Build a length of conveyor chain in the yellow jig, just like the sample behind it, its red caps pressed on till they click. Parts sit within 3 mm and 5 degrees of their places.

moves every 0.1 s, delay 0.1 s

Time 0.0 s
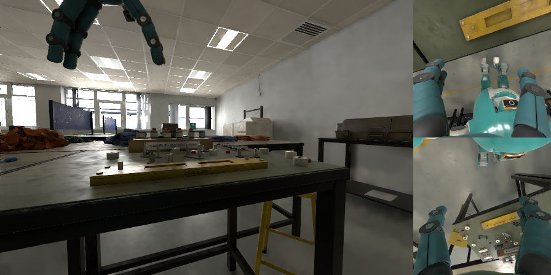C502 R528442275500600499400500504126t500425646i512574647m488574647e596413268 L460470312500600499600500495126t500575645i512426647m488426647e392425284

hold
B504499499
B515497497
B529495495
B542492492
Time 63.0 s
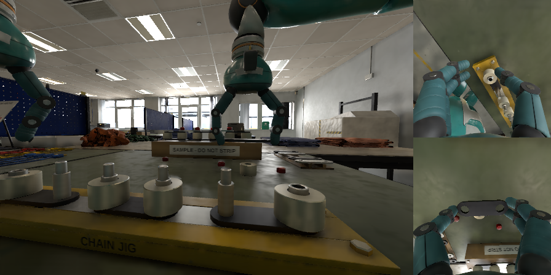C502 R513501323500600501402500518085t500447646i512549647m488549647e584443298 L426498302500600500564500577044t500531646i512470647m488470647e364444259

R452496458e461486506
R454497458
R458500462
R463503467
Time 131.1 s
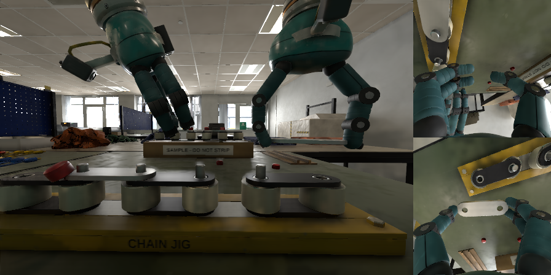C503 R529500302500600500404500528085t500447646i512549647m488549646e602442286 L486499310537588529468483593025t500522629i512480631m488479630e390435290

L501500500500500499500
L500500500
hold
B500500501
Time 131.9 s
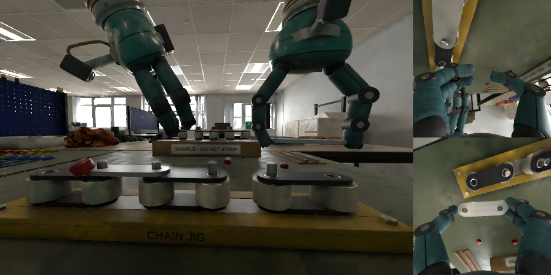C503 R528500302500600499404500528085t500447646i512549647m488549646e603442285 L487499310538588529467484593025t500522629i512480631m488479630e392435292

B473503560
B475503555
B480502543
B488501527
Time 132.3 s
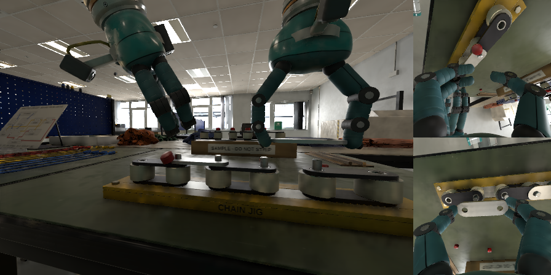C502 R528500302500600500404500528085t500447646i512549647m488549646e604442286 L487498310538588529467483593025t500522629i512480631m488479630e392435293

hold
hold
hold
hold
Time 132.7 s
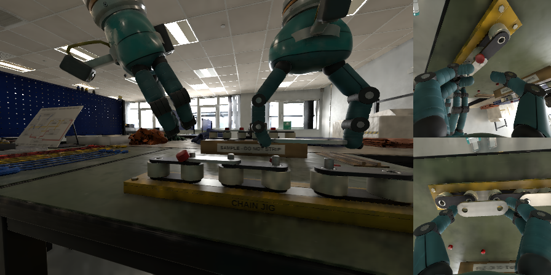C503 R528500302500600500404500528085t500447646i512549647m488549646e602442286 L487499310538588529467483593025t500522629i512480631m488479630e390435289

hold
hold
hold
R500501500 L500503500
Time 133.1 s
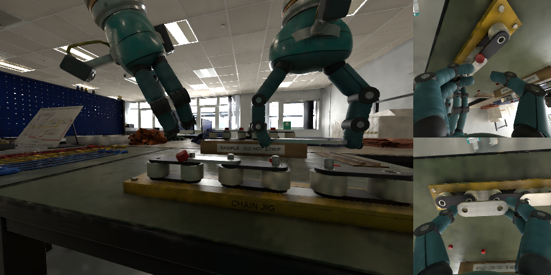C502 R528500302500600500404500528085t500447646i512549647m488549646e602442286 L486498310538588529467483593025t500522629i512480631m488479630e390435290

R500502500500501500500 L500506500
R499503499 L499509499
R499505499 L499511499
R499506500 L499511500
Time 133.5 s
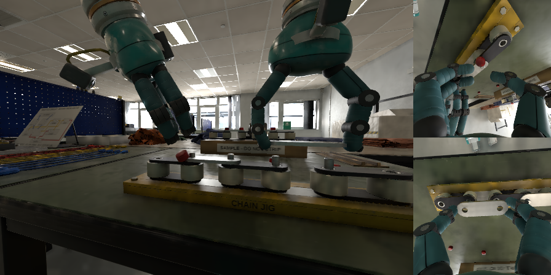C502 R528501301500600500404500529085t500447646i512549647m488549646e602442286 L486501310538588529467483593025t500522629i512480631m488479630e390436290

R500505500 L500510500
R500503499 L500508500
R500502500 L501506501
L501505502
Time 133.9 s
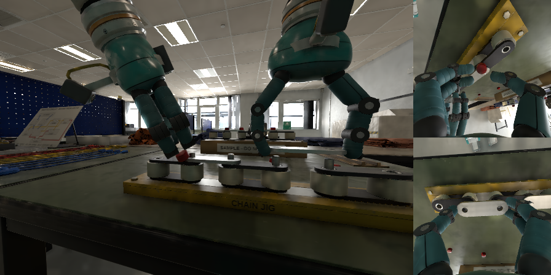C503 R528503301500600500404500529085t500447646i512549647m488549646e602443287 L486505310538588529467483593025t500522629i512480631m488479630e390438292

L502505502
L502505502
R500500499 L502505501
L502504501
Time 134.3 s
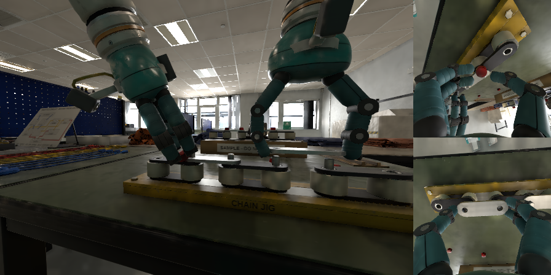C503 R528503301500600500404500529085t500447646i512549647m488549646e602443287 L487508311538588529467483593025t500522629i512480631m488479630e391439293

L502504502
L502504502
L501504501
L501502500
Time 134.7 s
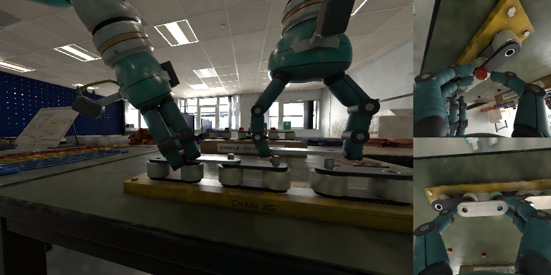C503 R528503301500600500404500529085t500447646i512549647m488549646e602443287 L488509311538588529467483593025t500522629i512480631m488479630e392440294

L501501500
hold
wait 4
L500500501t500495500i500505500m500505500
hold
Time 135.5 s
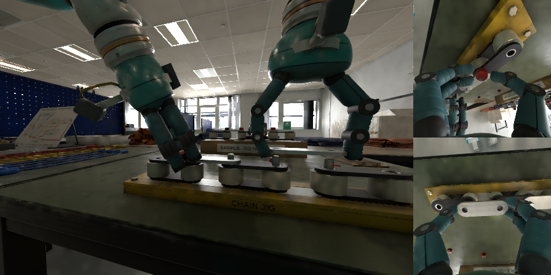C503 R528503301500600500404500529085t500447646i512549647m488549646e602443287 L488510311538588529467483593025t500522629i512480631m488479630e393441295

Li500505500
Lt500497500i500505500m500505500
Lt500497500
hold
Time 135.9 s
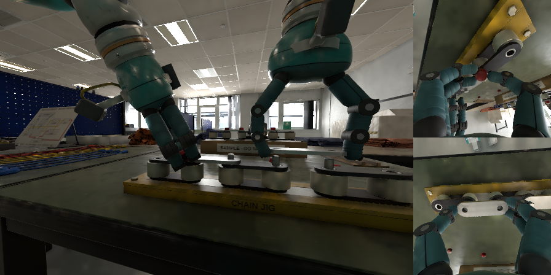C503 R528503301500600500404500529085t500447646i512549647m488549646e602443287 L488510312538588529467483593014t500517629i512485631m488485630e393441295

Lt500500499i500501499m500500499
Lt500498498i500503498m500502499
Lt500496497i500505497m500504498
Lt500495497m500504498
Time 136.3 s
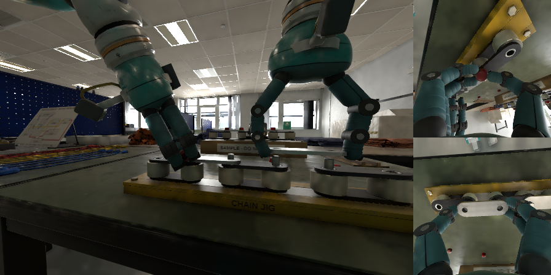C503 R528503301500600500404500529085t500447646i512549647m488549646e602443287 L488510312538588529467483593013t500516629i512486630m488487630e393441295

L499499500t500494497i500506498m500505498
L498496499t500494497m500505498
L498492498i500506498
L498490498499500500500m500505498e497492494
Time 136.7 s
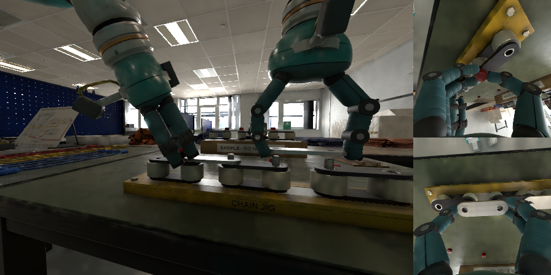C503 R528503301500600500404500529085t500447646i512549647m488549646e602443287 L488509311538588529467483593010t500515628i512488630m488488630e392440294

L499492499498500502500t500494498
L501495501497501504500t500495498i500505498
L504496503494501508500m500504499
L505497504491502512500t500496498i500504498m500503499
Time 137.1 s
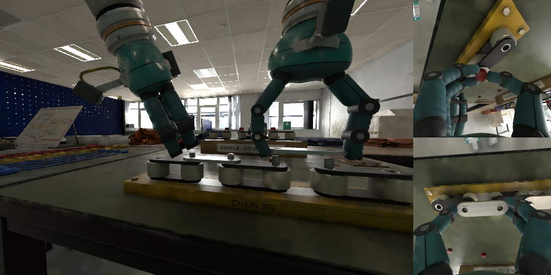C502 R528503301500600500404500529085t500447646i512549647m488549646e602443287 L488506311534590526468485594010t500515629i512488630m488488630e393437293

L507498504489503515500
L507499505488502516500t500497499i500503499
L507500504489502515500m500502499
L506502503490502514500t500498499
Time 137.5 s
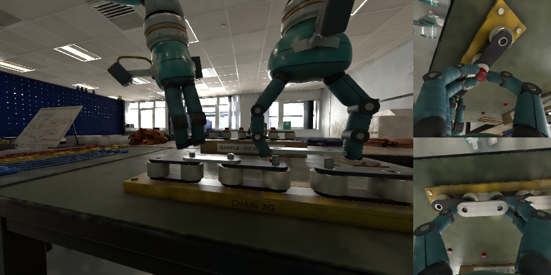C503 R528503301500600500404500529085t500447646i512549647m488549646e602443287 L490505313514599510474494596011t500516629i512488631m488488630e406434299

L504503502493502510500i500502499
L503503502496501506500
L501502501498500503500m500501499
hold
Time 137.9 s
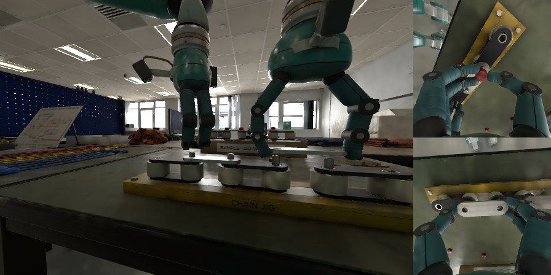C503 R528503301500600500404500529085t500447646i512549647m488549646e602443287 L491506313501600500477500597011t500516629i512488631m488488630e417434303

hold
Lm500502499
Lt500496498i500503498m500503499
Li500504498
hold
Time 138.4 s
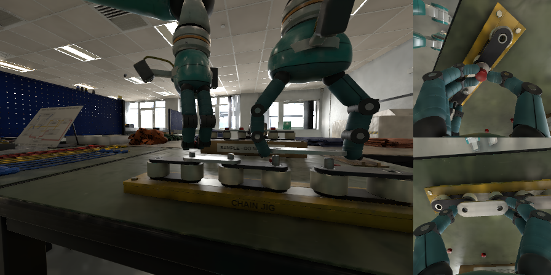C503 R528503301500600500404500529085t500447646i512549647m488549646e602443287 L491506313500600500476500597011t500516629i512488631m488487630e418434304

Lm500503499
L500501500
R500501501 L500502500
R500502502 L500504500
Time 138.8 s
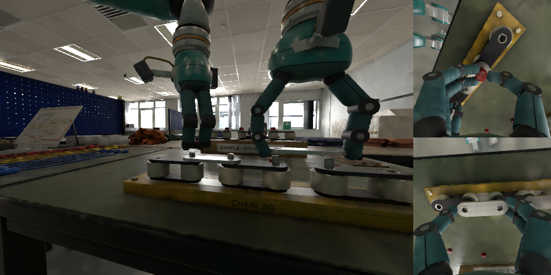C502 R528503301500600500404500529085t500447646i512549647m488549646e602443287 L491506313500600500476500597011t500516629i512488630m488488630e418434304

R500504501 L500505500
R500505500 L500505500
R500505500 L500504500
R500505500 L500504500i500503499
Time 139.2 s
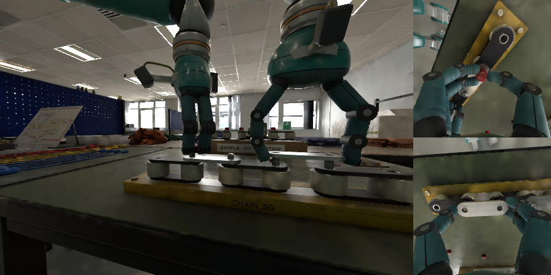C503 R528505302500600500404500529085t500447646i512549647m488549646e602444287 L491508313500600500476500597011t500516629i512488630m488488630e418435304

L500503500t500497499
R500501500 L500502500
hold
L500501500
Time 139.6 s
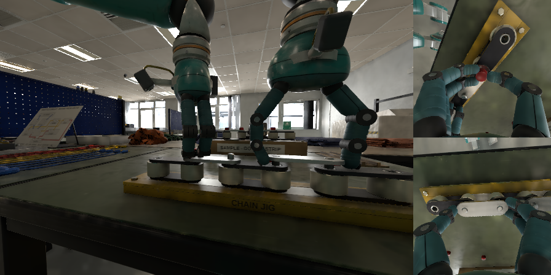C502 R528506302500600500404500529085t500447646i512549647m488549646e602445288 L491510313500600500476500597011t500516629i512488631m488488630e418436304

hold
hold
Rt500505500i500497500m500496500 Lt500498499i500502499m500501499
R500500500t500499500i500500501m500500501 L500500501t500499500i500501500m500501500
R500499500t500499500i500502500m500502500 L500499501t500502500i500498500m500498500
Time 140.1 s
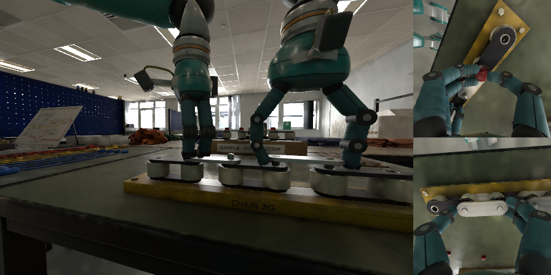C502 R528506302500600500404500529086t500447645i512549646m488549646e602445287 L491510313500600500477500597011t500516629i512488631m488488630e418436304

Rt500497500i500503500m500503500 L500498500t500503500i500497500m500497500
R500498500t500496500i500504500m500504500 L500497500t500504500i500496500m500496500
Rt500496500i500506500m500506500 L500496500t500506500i500493500m500493500
R500496500 L500492500t500503500e501493497
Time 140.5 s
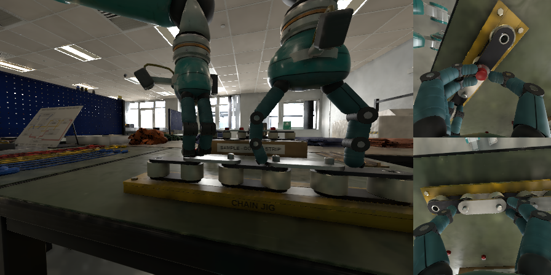C503 R528505302500600500404500529093t500443646i512553647m488553647e602445287 L491509314500600500476500597018t500519629i512484631m488484631e418436304

R500493500t500499500 L500489499m500496500
R500489500 L501491497
R500488500t500501500 L501495494
R500490500 L503498490
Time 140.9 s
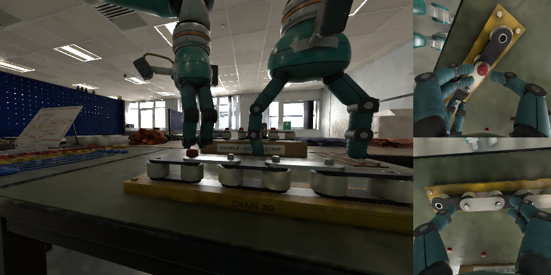C502 R528502302500600500404500529098t500442646i512556647m488556647e602444287 L492505313500600500476500597025t500522629i512479631m488480631e418433303

R500492500 L504500487
L503503490
L501505495
L500507498
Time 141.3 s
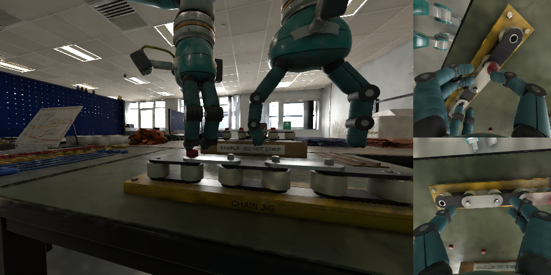C502 R528499302500600500404500529097t500443646i512556647m488556647e602442286 L493506308500600500477500597025t500522629i512479631m488480631e419432303

L500507500
L500508500
L500509499
L500508499t500501503
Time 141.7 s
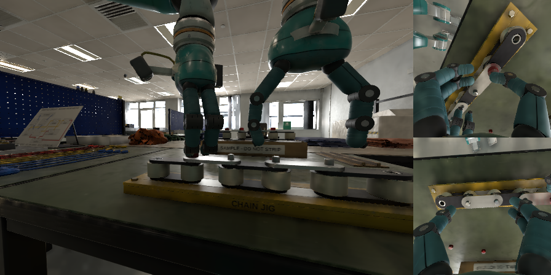C502 R528499302500600500404500529097t500443646i512556647m488556647e602442287 L493508308500600501476499597024t500521627i512479631m488480631e419433303

L500506499
L500498499t500502505
L500491500
L498491508
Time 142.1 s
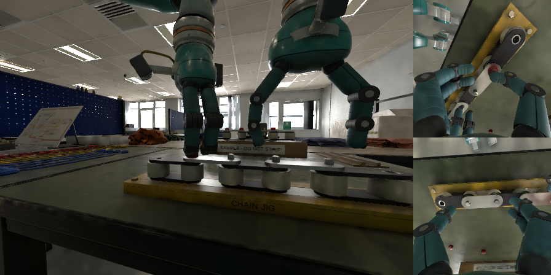C502 R528499302500600500404500529097t500443646i512556647m488556647e602442286 L493507308500600501476499597025t500522630i512479631m488480631e419433303

L496493515t500500499
L496496513
L498497508
hold
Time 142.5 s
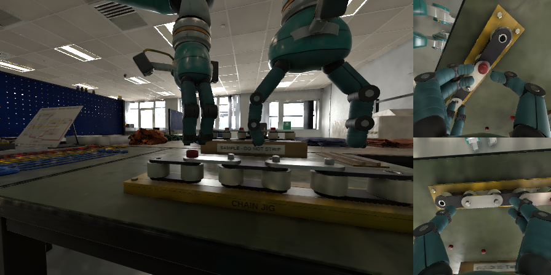C503 R528499302500600500404500529097t500443646i512556647m488556647e602442286 L491504313500600500476500597026t500522630i512479631m488480631e418433303

hold
hold
B502500495
B508499481
R500500501 B517497463
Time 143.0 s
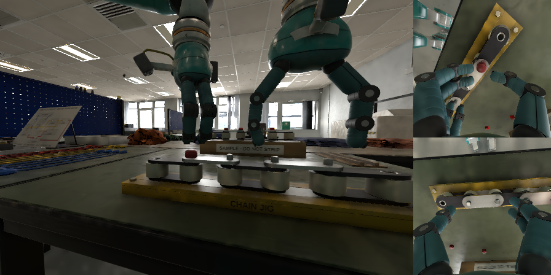C502 R528499302500600500404500529097t500443646i512556647m488556647e601442287 L491504313500600500476500597026t500522630i512479631m488480631e417433302

B524495449
B527494442
B526494443
B521495451
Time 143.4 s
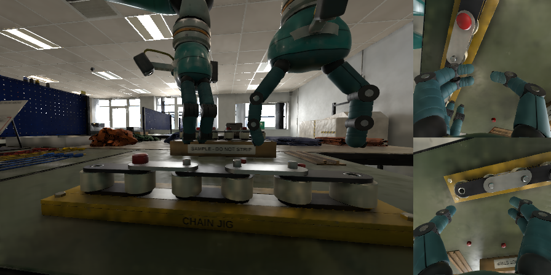C503 R528499302500600500404500529097t500443646i512556647m488556647e599442287 L491504313500600500476500597026t500522630i512479631m488480631e415433299

B514497467
B506499486
hold
hold
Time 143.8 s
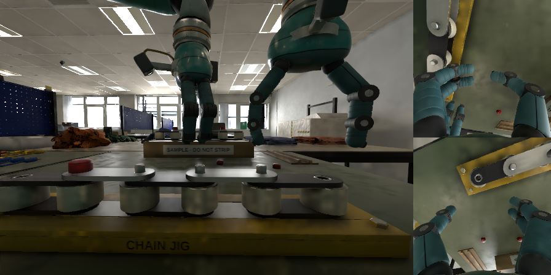C503 R528499302500600500404500529097t500443646i512556647m488556647e601442286 L491504313500600500476500597026t500522630i512479631m488480631e417433303

hold
hold
hold
hold
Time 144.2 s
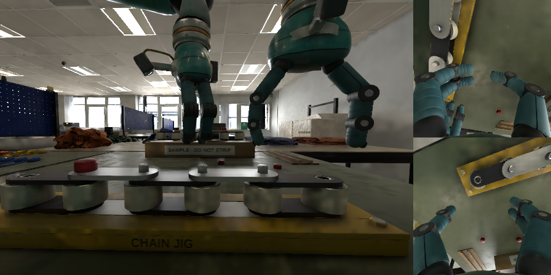C503 R528499302500600500404500529097t500443646i512556647m488556647e601442286 L491504313500600500476500597026t500522630i512479631m488480631e417433303

hold
R503503508500503500500t500508500i500492500m500492500 L498499510
R506507517500506500500t500512500i500489500m500489500 L495498521
R509511528500509500500i500489500m500489500 L492497534
R511512536500511500500t500507499i500488493m500488493 L490496544500501500500
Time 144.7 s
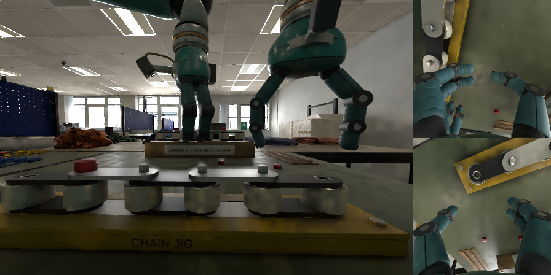C502 R529501305500600500406500533085t500449646i512551647m488551647e602443287 L491503318500600500476500597026t500522630i512479631m488480631e417434303

R514514543500513500500t500504498i500488489m500488489 L488496552
R516515548501515500500t500504496i500487485m500487485e498509505 L487496557
R517516549501516500500t500506492i500489489m500489489e494508507 L487496555
R516517548501516500500t500508489i500490494m500490494e492510509 L488495547
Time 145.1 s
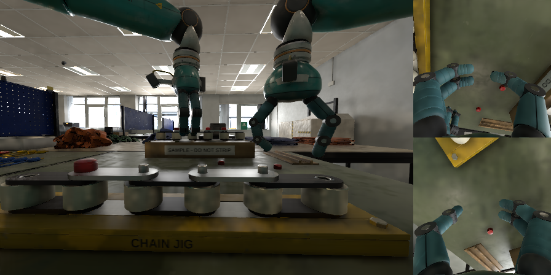C503 R535507323500600499414500551061t500456644i512535637m488535637e602448288 L486502340501600500477501597026t500522630i512479631m488480631e419439306

R515516544501514499500t500511488i500490498m500491498e491511510 L491496536500501501500
R513514539501512500500t500509492i500494500m500494500e491509509 L494495526
R510514530501510500500t500507496i500495500m500495500 L497497516
R507513521501507500500t500505499i500497500m500497500 L498499509
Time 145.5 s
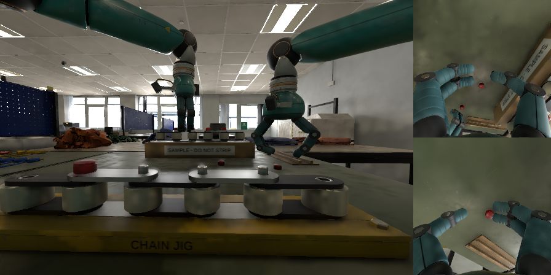C503 R542514342500600500427500568039t500468631i512523631m488524631e598453293 L482500356500600499478501598026t500522630i512479631m488480631e425442308

R504509513501504500500t500505500
R502507507t500505500 L500499501
R501503503500501500500t500504499 L500499500
R500501501t500505499i500498499m500498499
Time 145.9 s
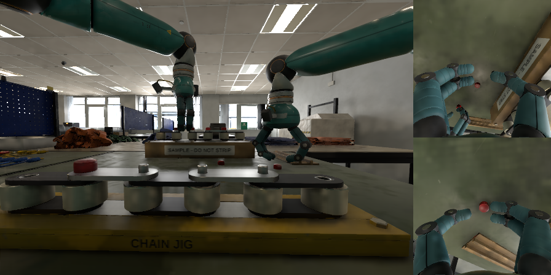C503 R545518349500600500432500573030t500474630i512521631m488521631e596455295 L482499359500600500478500598026t500522630i512479631m488480631e426442309

Rt500500499i500499500m500499500
Rt500501499i500498499m500498499
Rt500501500i500501500m500501500
Rt500501501m500501500
Rt500501501
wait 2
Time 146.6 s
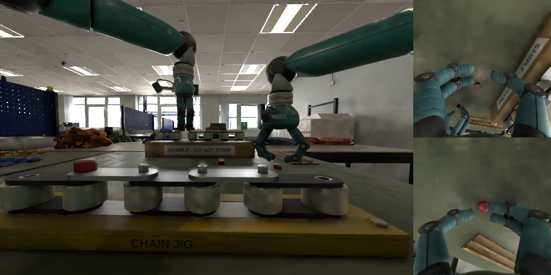C502 R545518349500600500432500574025t500478629i512520630m488521630e596456295 L482499359500600500478500598026t500522630i512479631m488480631e426442308

R500502500
R500505500
R500509500
R500511500
R500509500
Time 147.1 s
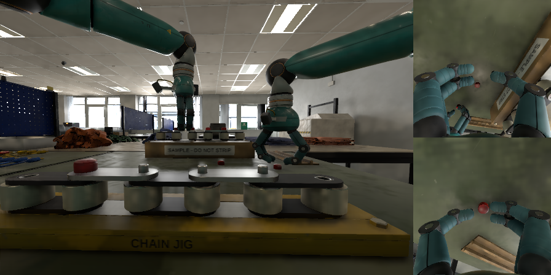C502 R545520349500600500432500574025t500478629i512520630m488521630e596457295 L482499359500600500478500598026t500522630i512479631m488480631e426442308

R500506500
R500504500
R500503500
R500502500
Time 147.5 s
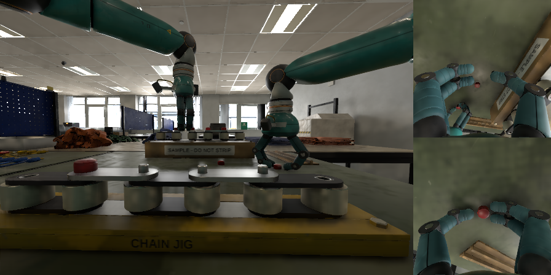C502 R545523349500600500432500574025t500478629i512520630m488521630e596458295 L482499359500600500478500598026t500522630i512479631m488480631e426442308

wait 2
R500502500t500505500i500495500m500495500
L500499500
hold
R500500500t500503501i500496501m500496501
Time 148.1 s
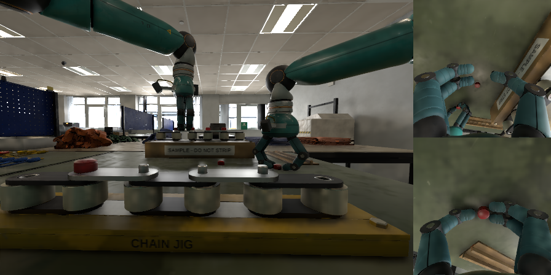C502 R545524349500600500432500574019t500482629i512518630m488518630e596458295 L482499359500600500478500598026t500522630i512479631m488480631e426442309

Ri500496501m500496501
Rt500502500
Rt500500499i500499499m500499499
Rt500503497i500498498m500498498
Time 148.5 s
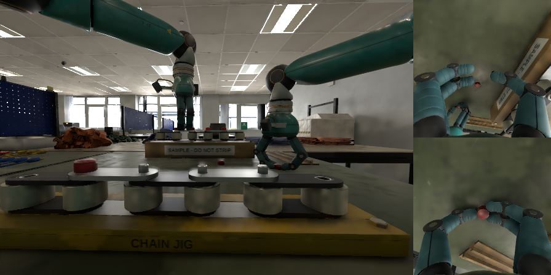C502 R544523349500600500432500574013t500484630i512514631m488514631e596458295 L482499359500600500478500598026t500522630i512479631m488480631e426442308

R500497500t500505496i500496497m500495497
R499491499t500506496
R496487495t500506497i500495498m500494497 L500500500
R492486490t500506498i500495498m500494498 L501501500
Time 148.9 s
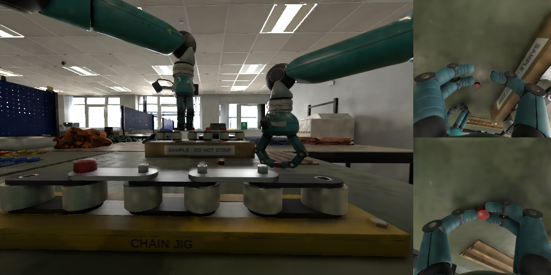C503 R544522349500600500432500574011t500485628i512513630m488513630e596457295 L482499359500600500478500598026t500522630i512479631m488480631e426442308

R485485482i500495498 L508508501
R478484473e498487498 L518515503
R471485465i500495498e497485498 L529521505
R466485459e492486501 L537524506
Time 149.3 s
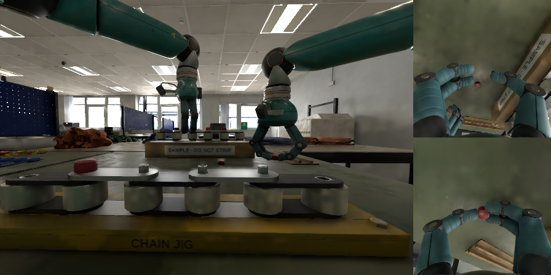C503 R538516341500600500432500574010t500485628i512512630m488513630e596454294 L486502359500600500478500598026t500522630i512479631m488480631e430444309

R464486457t500505498i500496499e489488503 L540525507
R464485457m500495498 L539524507
R464488456t500504499i500497499m500496498 L531524505
R464489456 L523520504
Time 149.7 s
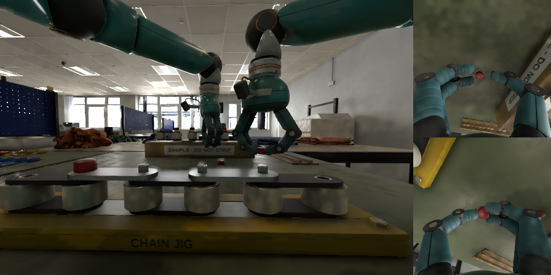C502 R523509323500600500432500574010t500485629i512512630m488513630e592448295 L502513362500600499478501598026t500522630i512479631m488480631e447451311

R464491457t500503499 L514514502
R464493457i500498499m500497498e472486507 L507509501
R467495461 L503504501
R472498466t500503499m500498499
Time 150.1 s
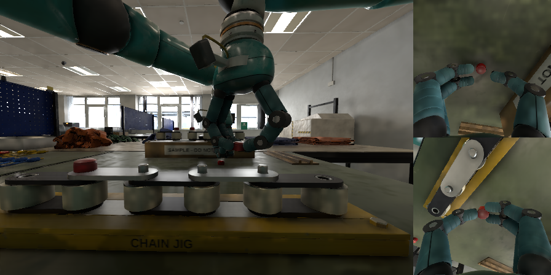C503 R507505305501600500432500574011t500485629i512512630m488513630e581442299 L509519362500600499478500598026t500522630i512479631m488480631e455456311

R478501474
R485502482
R490503488t500503498
R494503493500500501500
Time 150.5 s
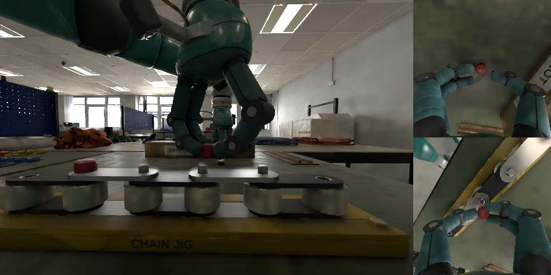C502 R497505293501600500433501574011t500485630i512512630m488513630e571440301 L510520363500600500478500598026t500522630i512479631m488480631e456457311

hold
hold
Rm500497499
hold
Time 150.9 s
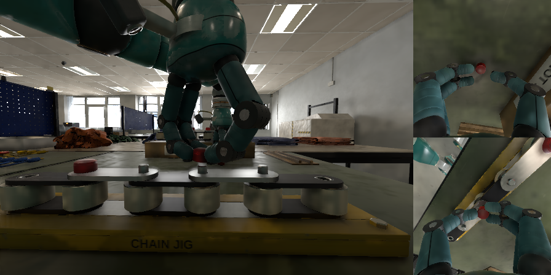C502 R495506291500600500432500574011t500485629i512512630m488513630e569440301 L510520363500600500478500598026t500522630i512479631m488480631e456457311

Rt500504498
hold
hold
R500501500501500502500 L500503499
